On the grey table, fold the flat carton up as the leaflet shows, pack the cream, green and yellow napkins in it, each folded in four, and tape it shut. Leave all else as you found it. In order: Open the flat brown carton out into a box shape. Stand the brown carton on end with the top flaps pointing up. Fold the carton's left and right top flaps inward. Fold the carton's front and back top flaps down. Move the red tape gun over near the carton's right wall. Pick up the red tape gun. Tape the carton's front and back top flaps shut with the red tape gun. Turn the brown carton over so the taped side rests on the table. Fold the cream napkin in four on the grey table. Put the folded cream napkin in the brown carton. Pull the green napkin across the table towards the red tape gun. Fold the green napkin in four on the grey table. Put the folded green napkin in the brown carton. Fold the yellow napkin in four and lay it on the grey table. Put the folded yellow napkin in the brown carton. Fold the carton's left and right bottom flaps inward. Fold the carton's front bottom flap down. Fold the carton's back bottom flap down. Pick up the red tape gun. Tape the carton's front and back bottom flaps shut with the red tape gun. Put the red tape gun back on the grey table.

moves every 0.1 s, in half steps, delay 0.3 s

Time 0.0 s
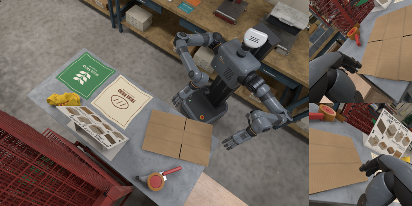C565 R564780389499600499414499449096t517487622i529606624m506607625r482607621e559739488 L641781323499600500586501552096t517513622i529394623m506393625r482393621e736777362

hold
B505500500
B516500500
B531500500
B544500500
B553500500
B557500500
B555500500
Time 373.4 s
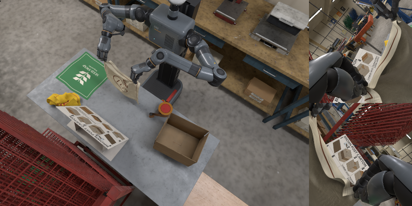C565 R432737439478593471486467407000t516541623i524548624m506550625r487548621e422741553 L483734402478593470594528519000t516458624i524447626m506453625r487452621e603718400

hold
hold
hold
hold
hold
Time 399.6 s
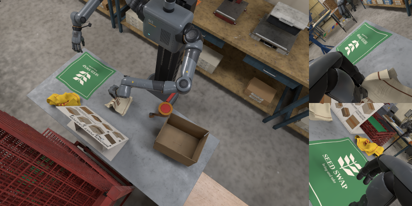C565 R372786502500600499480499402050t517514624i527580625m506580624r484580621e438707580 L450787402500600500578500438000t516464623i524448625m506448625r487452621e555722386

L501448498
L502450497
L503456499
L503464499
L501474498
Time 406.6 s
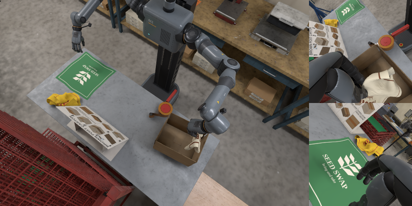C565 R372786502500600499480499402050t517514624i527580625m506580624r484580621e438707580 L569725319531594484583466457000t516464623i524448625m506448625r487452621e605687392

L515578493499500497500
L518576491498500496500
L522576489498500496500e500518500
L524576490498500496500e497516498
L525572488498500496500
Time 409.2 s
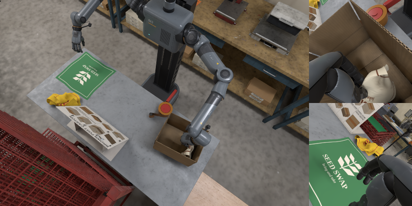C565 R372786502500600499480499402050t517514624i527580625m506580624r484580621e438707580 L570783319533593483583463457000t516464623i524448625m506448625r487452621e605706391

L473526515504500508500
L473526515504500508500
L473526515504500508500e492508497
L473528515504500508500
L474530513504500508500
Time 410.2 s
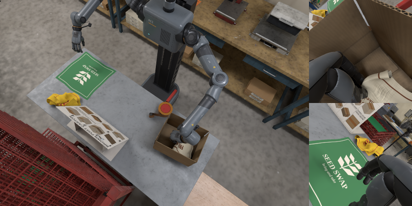C565 R372786502500600499480499402050t517514624i527580625m506580624r484580621e438707580 L554798327519598490587479455000t516464623i524448625m506449625r487452621e602713390

L476534513504500508500
L478534511505500511500
L480534511505498511500
L480534511505500511500
L484528509505500511500
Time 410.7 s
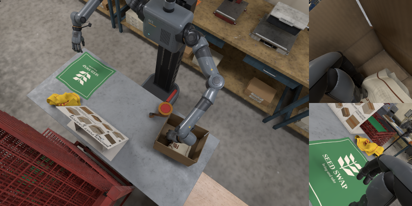C565 R372786502500600499480499402050t517514624i527580625m506580624r484580621e438707580 L547806330511599494588487454000t516464623i524448625m506449625r487452621e599718390

L488522506504500508500
L492518504503500507500
L495514504503500507500
hold
hold
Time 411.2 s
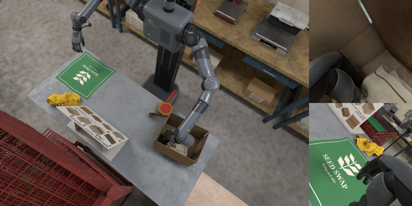C565 R372786502500600499480499402050t517514624i527580625m506580624r484580621e438707580 L542814333502600499589498454000t516464623i524448625m506449625r487452621e594726390

hold
L504500498
L508498496t504479492i499512495m500505497r500497500
L509498494t502496497i500497499m500493499r499489501
L508498496t501511500i502484500m500483500r498479501
L507498497t501516501i502481500m500480500r499483500
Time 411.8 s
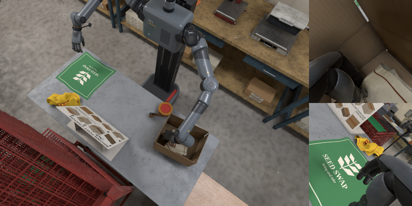C565 R372786502500600499480499402050t517514624i527580625m506580624r484580621e438707580 L543815333500600499589500454000t516464623i524448625m506449625r487452621e593727390

L507498497t500518502i502482500r499491499
L504498498t500509501i501491500m500493500r499493499
L503498499t500503500i500497500m500499500
L503498499
Li500501500
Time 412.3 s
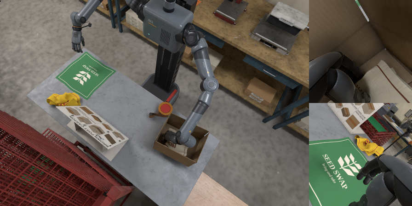C565 R372786502500600499480499402050t517514624i527580625m506580624r484580621e438707580 L545814332500600500589500454034t517478624i526428625m506428625r486432621e593727390

L501500498
hold
hold
hold
L500488500e503488495
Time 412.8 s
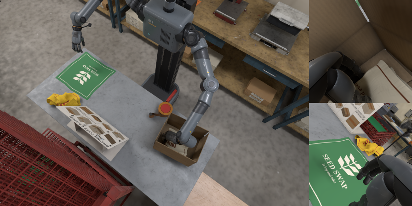C565 R372786502500600499480499402050t517514624i527580625m506580624r484580621e438707580 L545814331500600500589500454035t517479624i526428625m506428625r485428621e593727390

L500476500
L500464500
L502458501
L503452499
L503452499
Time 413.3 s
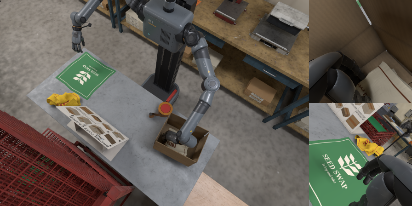C565 R372786502500600499480499402050t517514624i527580625m506580624r484580621e438707580 L545810331500600499589500454035t517480624i526428625m506428625r485428621e596723390

L504454498
L505456496
L505462496
L504468498
L504476498
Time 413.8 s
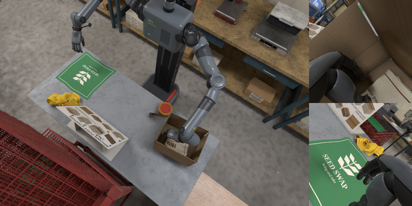C565 R372786502500600499480499402050t517514624i527580625m506580624r484580621e437707580 L546797331500600499589500454035t517480624i526428625m506428625r485428621e601717391

L501484498
hold
hold
hold
hold
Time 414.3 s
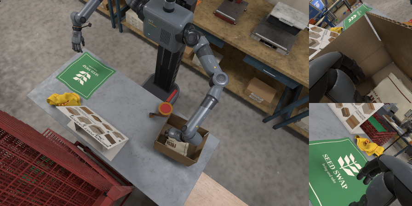C565 R372786502500600499480499402050t517514624i527580625m506580624r484580621e438707580 L547791330500600499589500454035t517480624i526428625m506428625r485428621e603714391

hold
L502500501
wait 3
R500502500 L504478498t500505500i501494500m500494500r499494500e504482498
R499504502500498500500 L508452496t500507500i501492500m500492500r499492500
R498506503 L509424494
R499508504500498500500 L507410497i500497500
R501510506500496500500 L502402501502498501500
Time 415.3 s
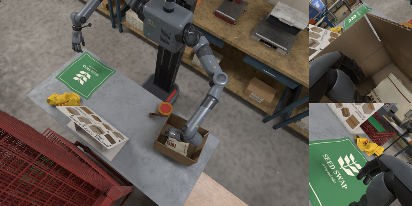C565 R372787502500600500481500402050t517514624i527580625m506580624r484580621e437707580 L548788330500600499589500454040t517482624i526425625m506425625r485424621e604711391

R499510504 L494404508502496501500
R498510503500498500500 L479412524501494498500
R497508505500498500500 L463424543501494498500e525452520
R498508506500498500500 L450436555500494500500
R499508504500496500500 L445446562502492501500
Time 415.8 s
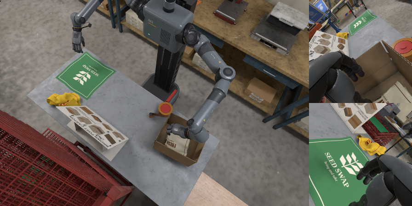C565 R371789503500600500483500401050t517514624i527580625m506580624r484580621e437709579 L548764331500600500590500456050t517486624i527420625m506420625r484420621e610700394

R499508504 L439460567502492501500
R498508503 L436470568500494500500
R499508504500498500500 L435482569500492500500
R499508504 L432492570502490501500
R501508503500498500500 L431500572502490501500
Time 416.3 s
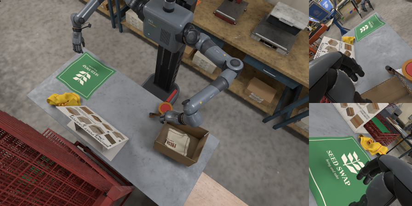C565 R371791504500600500486500401050t517514624i527580625m506580624r484580621e437711579 L533749347500600500593499462050t517486624i527420625m506420625r484420621e615691398

R499508502500498500500 L431504572500490500500
R498508503500498500500 L431508572499490502500e487498491
R499508504500498500500 L431508572501490503500e486506488
R499506504500498500500 L430508570502490501500e476512481
R499506502500498500500 L430510570500490500500e474520477
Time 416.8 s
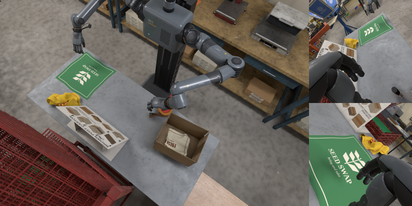C565 R371794505500600500487500401050t517514624i527580625m506580624r484580621e437713578 L515748366501600500596499471050t517486624i527420625m506420625r484420621e614690397

R499506502500498500500 L431510569499492502500e468524476
R498506503502498501500 L432510570501492503500
R499508504502498501500 L431510572500492500500
R499506504500498500500 L432510570500490500500
R499508504500498500500 L434514571500490500500
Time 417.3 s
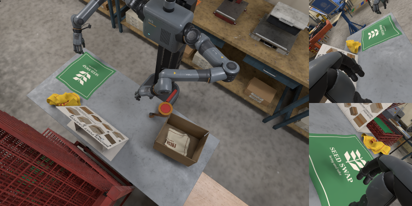C565 R370796506500600500489500401050t517514624i527580625m506580624r484580621e437714578 L496751385500600500598500479050t517486624i527420625m506420625r484420621e605696391

R498508503500498500500 L434514574502490501500
R499508502500498500500 L436516572499490502500
R501508503500498500500 L437518571499492502500
R499508504500496500500 L438524572500492500500
R499508504 L438530572500492500500
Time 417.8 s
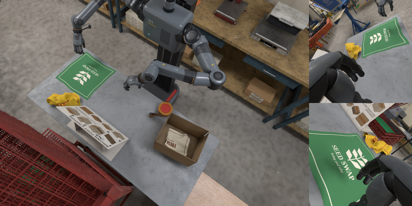C565 R370798507500600500491500400050t517514624i527580625m506580624r484580621e436715578 L477754405501600500599499488050t517486624i527420625m506420625r484420621e588707384

R499508504 L441534571501492503500
R499508504500498500500 L444538571501492503500e422542512
R499508504 L447542570500494500500
R498508503500498500500 L447544570500494500500
R498508503 L448546569499494502500
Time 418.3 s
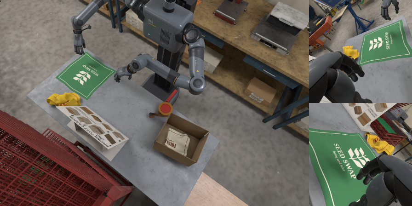C565 R370800508500600500493500400050t517514624i527580625m506580624r484580621e436717577 L460762424500600500600500495050t517486624i527420625m506420625r484420621e565720384

R499508504500498500500 L449550567499494502500
R499510504500496500500 L452552566500492500500
R499510504 L452554566502492501500
R499510504500498500500 L455556566501492503500
R499510504500496500500 L456560564499490502500e444532556
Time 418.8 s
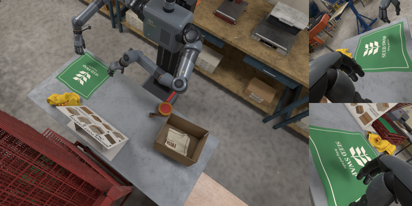C565 R369802509500600500496500400050t517514624i527580625m506580624r484580621e436719576 L446775442501600500600499501050t517486624i527420625m506420625r484420621e544731393

R499510504 L460564562500490500500e449530557
R498512506500496500500 L461568560500492500500e456532560
R498516506500496500500 L466570557499494502500e464534563
R498514506500496500500 L470570554501494503500e470530562
R500514507500496500500 L477564545
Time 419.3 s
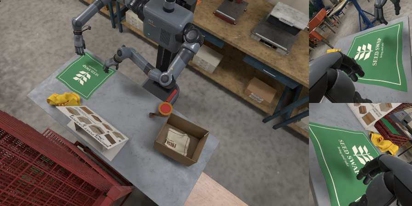C565 R369805510500600500499500400050t517514624i527580625m506580624r484580621e436722575 L433791460501600500600499510050t517486624i527420625m506420625r484420621e529741409

R499510504 L483554532502496501500e478508538
R499508504500498500500 L490540518500496500500e481492521
R499506504500498500500 L497530508e488494511
R499504502 L499516502
hold
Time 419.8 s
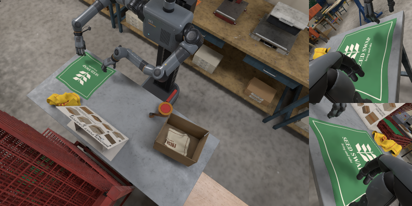C565 R368809512500600500502500400050t517514624i527580625m506580624r484580621e436724574 L426808472500600500599500515050t517486624i527420625m506420625r484420621e522744421

hold
hold
hold
R499514497 L500514500
R499528497 L498528499
R499536497 L498534499
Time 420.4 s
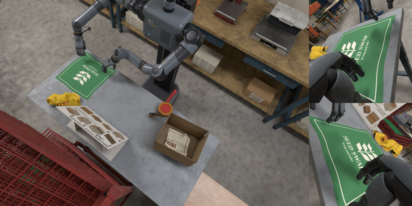C565 R368810512500600500503500400050t517514624i527580625m506580624r484580621e436725574 L426811473500600500599500515050t517486624i527420625m506420625r484420621e521744422

R498532496e495516487 L498530499
R499520497e496506492 L500518500
hold
hold
hold
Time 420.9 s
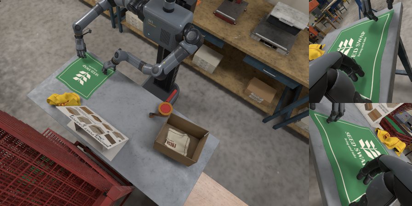C565 R368817511500600500503500400050t517514624i527580625m506580624r484580621e435729571 L425818472500600500599500515050t517486624i527420625m506420625r484420621e521747425

hold
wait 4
R500502500 L498500499
R500504500 L498504499
R500506500 L500506500
R500506500 L502508501
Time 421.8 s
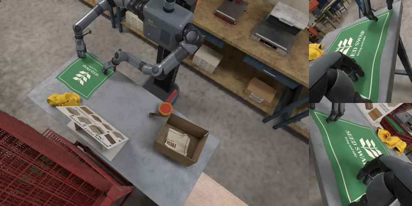C565 R368817512500600500503500400050t517514624i527580625m506580624r484580621e435729571 L425818472500600500599500515050t517486624i527420625m506420625r484420621e521747425

hold
hold
hold
Rt500505500i500495500m500495500r500495500 Lt500494500i500505500m500505500r500505500
L500508500
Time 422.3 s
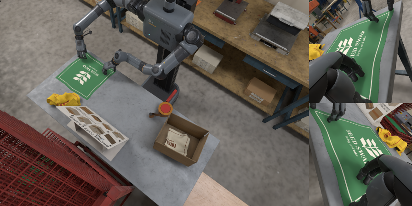C565 R368818512500600500503500400050t517514624i527580625m506580624r484580621e435730570 L425818472500600500599501515050t517486624i527420625m506420624r484420621e522747425

Rt500505500i499495500m500495500r500495500 Lm500505500r500505500
Rt500504500i499494500m500495500r500494500 Lt501495500i500505500m500505500r500505500
Rt500504500i499494500m500495500r501494500 L501506498i500505500m500505500r500505500
Rt500504500i499494500m500495500r501494500 Lt501496500i500505500m500505500r500505500
Rt500504500i499494500m500495500r501494500 Lt500496500i500505500m500505500r500505500
Rt500505500i499494500m500495500r501494500 Lt500495500i499505500m500505500r500505500
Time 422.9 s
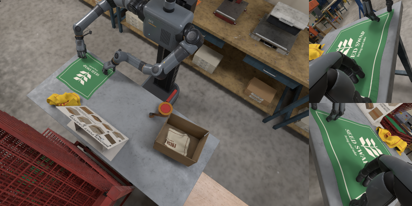C565 R368818512500600500503500400037t517520624i526572625m506573624r485573621e435730570 L425818472500600500599500515040t516482624i526425625m506426625r485427621e521747425

R501500498t500505500i499494500m500495500r501494500 Li499505500m500505500r500505500
Rt500505500i499494500m500495500r501494500 Lt500495500i499506500m500505500r500505500
Rt500505500i499494500m500495500r501494500 Lt500495500i499506500m500505500r500505500
Rt500505500i499493500m500495500r501494499 Lt500494500i499506500m500505500r500505500
Rt500506500i499493500m500495500r501494499 Lt500494500i499507500m500505500r500505500
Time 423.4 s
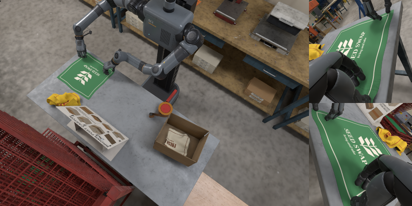C565 R368818511500600500503500400020t517527624i525562625m506565625r486563621e435730570 L425818473500600500599500515027t516477624i526431625m506435625r486435621e521747425

Rt500506500i499493499m500495500r501494500 Lt500494500i499507500m500505500r500505500
Rt500506500i499493499m500495500 Lt500494500i499507499m500505500r500505500
Rt500506500i499494499m500495500r500495500 Lt500494500i499508499m500505500r500505500
R498504499t500506500m500495500r501494500 Lt501493499i499507499m500505500r500505500
R498506499t500506500i500497499m500495500 L502508497t501493500i499506500m500505500r500505500
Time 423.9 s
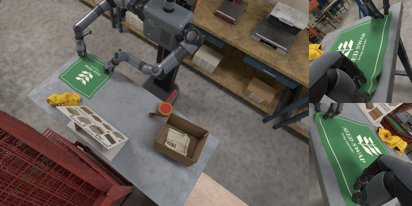C565 R368818511500600500503500400003t517535624i524552625m506557625r487554621e435730570 L425818473500600500599500515012t516469624i525439625m506442625r487443621e521747425

R500508500t500507499m500495500 Lt501493500i500505500m500505500r500506500
Rt500508499m500495500 Lt500494500i499505500m500506500r500505500
Rt501513496i499493498m500498499 Lt500492499i499506499
Rt503522491i499487495m500495497 Lt500492499
Rt504530486i498481491m500493495 L498506496t501491498i500504499m500502499
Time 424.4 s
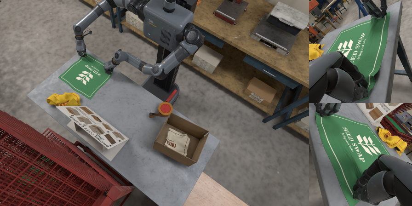C565 R368818511500600500503500400000t516540625i524551625m506550625r487548621e435730570 L425818473500600500599500515000t517462624i524448625m506450625r487451621e521747425

Lt503481493i499510496m500505497
Rt505527488i499483492 L498508496t504472488i499516493m500508495
Lt504471486i499517492m500508495
R498508499
R499508497 L497506498t505472487
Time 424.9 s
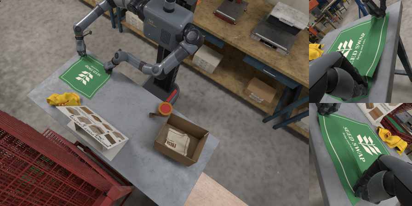C565 R368819511500600500503500400000t515544623i524550625m506550624r487548621e435730570 L425818472500600500599500515000t516459624i524450625m506452625r487452621e521747425

R499508497
R501508496 L494508498
R501508496 L494508498
R501508496 L495508497
R501508496 L495508497
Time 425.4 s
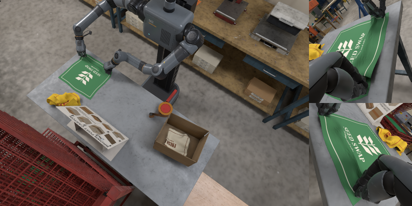C565 R368819511500600500503500400000t515544623i524550625m506550624r487548621e434731570 L425818472500600500599500515000t515457624i524450625m506452624r487452621e521747426

R501508496 L493506495
R501508496 L493508495
R501508496 L494508498
R501508496 L494508498
R500508493
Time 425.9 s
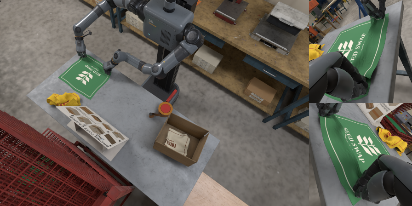C565 R368819510500600500503500400000t515544623i524550625m506550624r487548621e434731569 L423818472500600500599500515000t515457624i524450625m506452624r487452621e520747426

L495506497
R501508496 L495506497
R501508496 L495508497500498500500
R502508494 L495508497
L495508497
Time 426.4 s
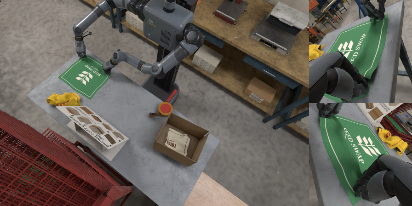C565 R368819509500600500503500400000t515544623i524550625m506550624r487548621e434731569 L422818472500600500599500515000t515457624i524450625m506452624r487452621e520746427

R501508496 L495508497
hold
R499508497 L497508498
hold
hold
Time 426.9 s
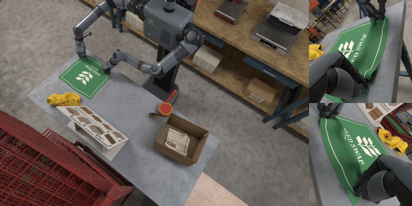C565 R368819508500600500503500400000t515544623i524550625m506550624r487548621e434731569 L422818472500600500599500515000t515457624i524450625m506452624r487452621e519746428

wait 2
R498494496500498500500 L497492493
R495478494497498501500 L494476488
R491456489t505526488 L491456484499500502500e486464471
R492442487 L493442483496500502500e485454465
R493436485499500502500 L495434482e495472472
R494436484496500502500m500492496 L495436479496500502500t501501500i500499500m500497500r500496500
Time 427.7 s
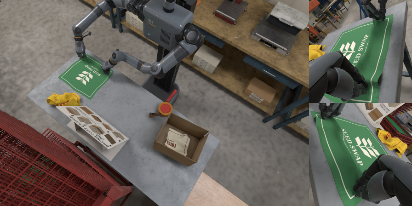C565 R367816507500600499504499400000t515544623i524550625m506550624r487548621e433729570 L420815470500600500599500516000t516457624i524450625m506452625r487452621e518743424

R495438482496500502500t502499500i500498499m500501500r500502500 L495436479
R495438482496500502500t502498500i500501500r500504500 L495438479496500502500r500497500
R498438482496500502500e499470509 L499438477496500502500t501493498i500504498m500501499
R499436480496500502500t501505499i500497499m500499500r500502500e497468508 L499436477
R500436478496500502500t501504499i500498499e498472506 L500438476496500502500t501497499i500502499m500500499
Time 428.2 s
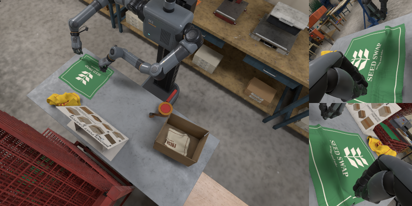C565 R365799502498600497504497400000t516542624i524551625m506551625r487549621e433721573 L419797465498600497599503516000t516459624i524448625m506450624r487449621e518736417

R500438478t500503499e499478504 L500438476m500500501
R500440478496500502500t500501499i500499499m500500499e498476503 L501440474496500502500m500501500
R503440475e499476504 L502440472m500501500
R504442473499500502500t501503499i500498500 L504440469499500502500
R506442470499500502500t501505499i500497499m500499500 L507442466498500503500
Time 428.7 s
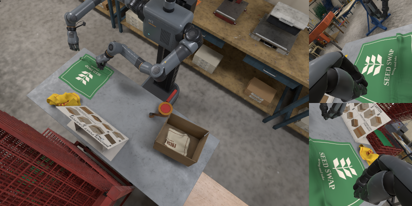C565 R365781497496600493504494400000t516542624i524552625m506551625r487551621e433713575 L419780458496600493599505515000t516458624i524447625m506449625r487449621e519729410

R508442467496500502500 L509444465e512470472
R511444466t501503499 L509444465497500501500
R513446467i500498499 L512446465497500501500t500497499
R514448466499500502500 L515448464497500501500
R518450464496500502500e497484498 L519450462497500501500
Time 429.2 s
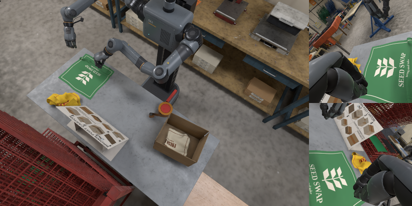C565 R366765489494599491504491400000t516542624i524553625m506551625r487551621e432708575 L420765450493599491599508515000t516458624i524447625m506449625r487449621e522722403

R523450463i500497499e497484498 L523450460496500502500
R529454464496500502500e500488500 L530454460
R535458463e501488503 L534458461499500502500
R539462464 L541462462499500502500
R544466465499498502500 L543466462
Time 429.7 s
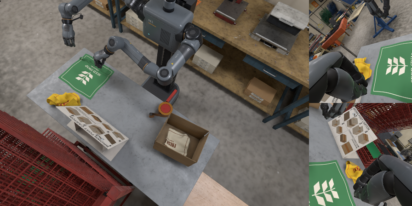C565 R371752479492599489504489401000t516542623i524553625m506551625r487551621e431704574 L425751440492599489598510515000t516458624i524447625m506449625r487449621e529716395

R545468463 L545468463498500499500
R548472462 L546474461498500499500e550484474
R549474461 L549474461i500502500
R552476460497500501500 L549476461499500502500t500498499
R552480460i500498499 L551482462i500502499
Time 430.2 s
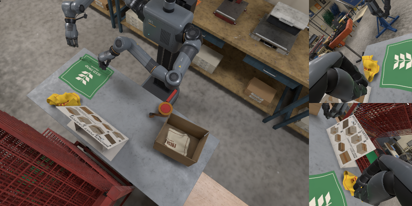C565 R382742469491599487505488401000t516542623i524553625m506551625r487551621e431702574 L437741429491599487598511515000t516458624i524447625m506449625r487449621e542713388

R551484462 L551484462
R552490460e492474490 L552488460498500499500
R554494460t500503499 L553494459t501496498
R554498460 L554498460t501496499
R553498461 L554500460e571490496
